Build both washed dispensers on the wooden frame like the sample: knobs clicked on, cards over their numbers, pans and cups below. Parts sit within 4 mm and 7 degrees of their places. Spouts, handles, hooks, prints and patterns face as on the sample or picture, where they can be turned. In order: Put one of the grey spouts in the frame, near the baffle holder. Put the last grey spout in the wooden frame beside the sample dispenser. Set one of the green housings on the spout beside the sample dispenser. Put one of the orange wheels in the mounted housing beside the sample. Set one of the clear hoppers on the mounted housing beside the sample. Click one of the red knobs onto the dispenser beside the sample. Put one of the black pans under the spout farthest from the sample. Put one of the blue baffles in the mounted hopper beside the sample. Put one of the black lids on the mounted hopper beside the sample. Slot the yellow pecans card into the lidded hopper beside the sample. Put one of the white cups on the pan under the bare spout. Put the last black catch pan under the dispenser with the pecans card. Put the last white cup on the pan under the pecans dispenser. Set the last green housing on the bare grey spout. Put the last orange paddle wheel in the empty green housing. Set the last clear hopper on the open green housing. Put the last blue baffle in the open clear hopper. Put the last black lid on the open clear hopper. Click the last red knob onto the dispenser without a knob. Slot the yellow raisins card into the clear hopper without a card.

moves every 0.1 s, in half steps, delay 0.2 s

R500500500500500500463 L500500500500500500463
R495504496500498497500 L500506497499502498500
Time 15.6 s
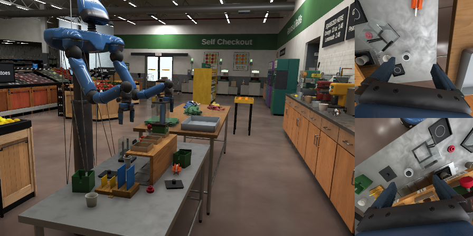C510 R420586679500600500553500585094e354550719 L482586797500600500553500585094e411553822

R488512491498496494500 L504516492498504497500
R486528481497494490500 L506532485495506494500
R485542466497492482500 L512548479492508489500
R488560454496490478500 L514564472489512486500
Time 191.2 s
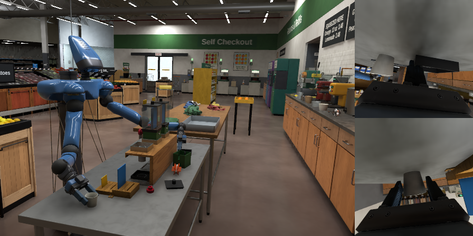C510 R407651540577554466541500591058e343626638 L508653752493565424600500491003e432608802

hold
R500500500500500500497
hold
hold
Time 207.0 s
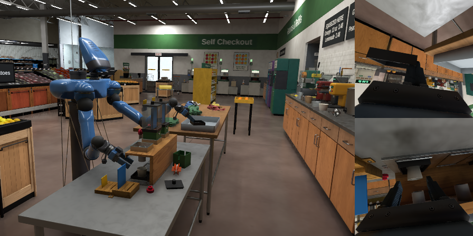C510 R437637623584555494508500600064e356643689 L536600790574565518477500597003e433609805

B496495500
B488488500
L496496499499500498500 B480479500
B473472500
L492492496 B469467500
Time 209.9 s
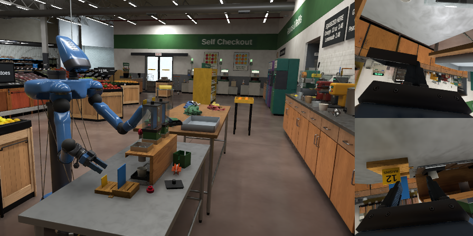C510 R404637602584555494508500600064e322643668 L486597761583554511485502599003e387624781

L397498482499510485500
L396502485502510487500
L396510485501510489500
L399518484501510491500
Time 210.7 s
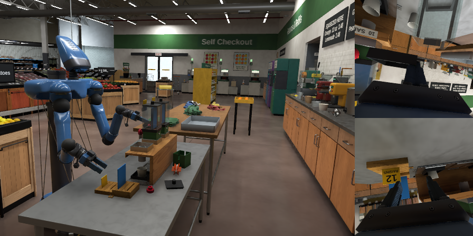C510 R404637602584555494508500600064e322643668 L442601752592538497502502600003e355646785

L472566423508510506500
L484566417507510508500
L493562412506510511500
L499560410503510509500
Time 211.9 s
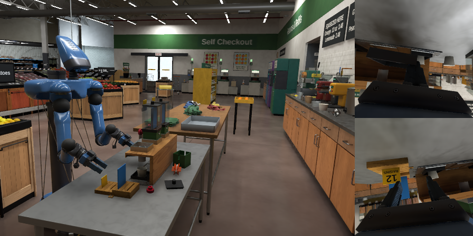C510 R404637602584555494508500600064e322643668 L435640696581557485522495597003e353638767

L536520443495502510500
L549508464496502506500
L560502477
L566500484
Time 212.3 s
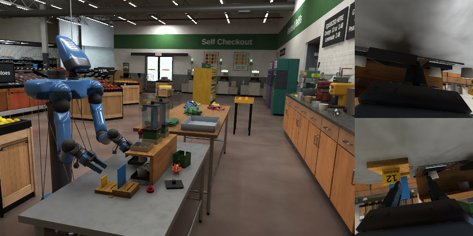C510 R404637601584555494508500600064e322643668 L440647681575564482524499597003e359628758

L569498487
L567496486
L555496488
L542496492
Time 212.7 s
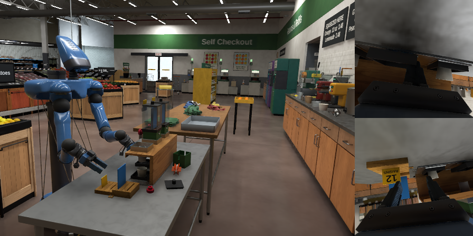C510 R404637602584555494508500600064e322643668 L453647677574564482524500597003e366621755

L523496499
hold
L503496501500500500500
hold
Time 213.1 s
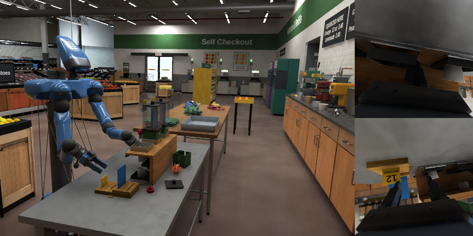C510 R404637602584555494508500600064e322643668 L461647675574564481524500597003e371612752

hold
hold
L498498501
hold
hold
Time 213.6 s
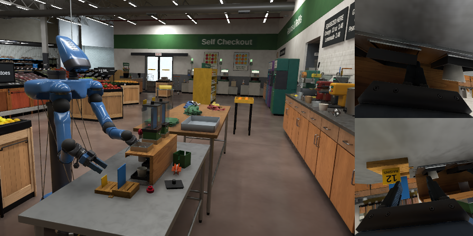C510 R404637602584555494508500600064e322643668 L462647676574564482524500597003e372612751

hold
hold
hold
L501498497
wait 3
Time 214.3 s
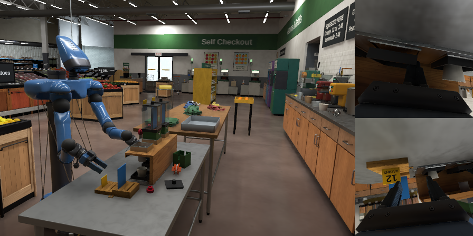C510 R404637602584555494508500600064e322643668 L462647675574564482524500597003e372612751

L501508502498500501500
L505516502498502501500
L505518502498502501500
L501516502498500501513
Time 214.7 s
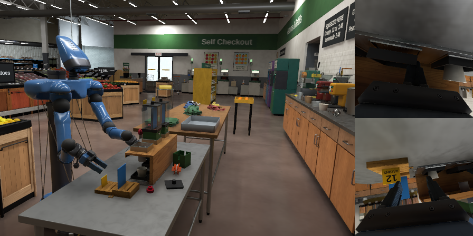C510 R404637602584555494508500600064e322643668 L462648675574565481524500597003e372611751

L498510501500500500500
hold
hold
hold
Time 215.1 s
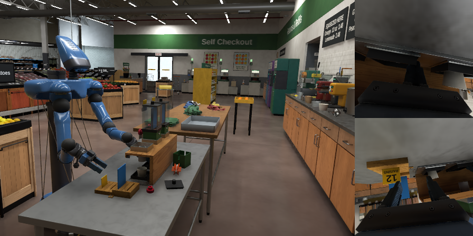C510 R403637602584555494508500600064e322643668 L462651675574565480525501597003e372612752

hold
hold
hold
hold
hold
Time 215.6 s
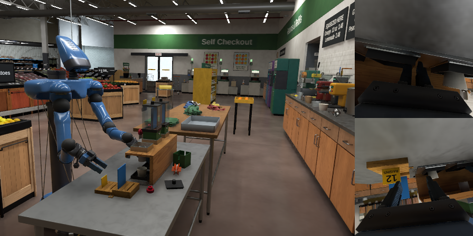C510 R404637602584555494508500600064e322643668 L462651675574565480525501597016e372612752

L501502502
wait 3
L489492504
L475480508500500500540
L461464509500500500540
L451454512499500498540
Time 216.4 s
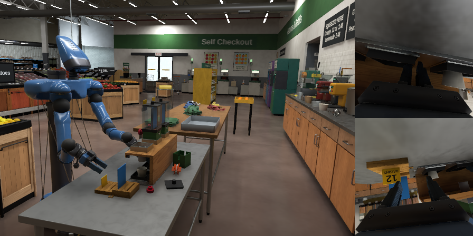C510 R404637602584555494508500600064e322643668 L461650676574565480525501597016e372613752

L449442511497502497540
L449432511494502494538
L453418516490504489500
L454410526487506487500
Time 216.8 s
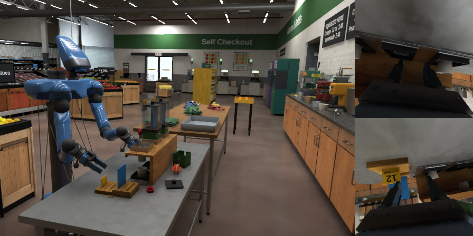C510 R404637602584555494508500600064e322643668 L451639679574563478526502596056e365622756

L460408539487508486500
L469412551487508486500
L482420565487510487500
L492430577489512491500
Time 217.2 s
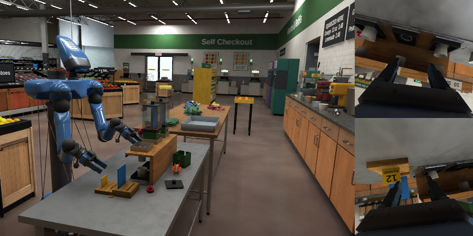C510 R404637602584555494508500600064e322643668 L440618687579552467533510594074e359632763

L508442586493514492500
L524454589497516492500
L539470590500518494500
L549482589502520495500
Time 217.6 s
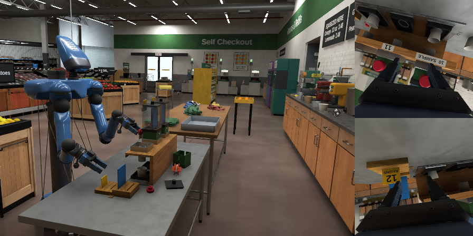C510 R404637602584555494508500600064e322643668 L440606702578545457542513590074e360637770

L556490589505522496500
L557496586505522496500
L557500586505520496500
L555502587504520494500
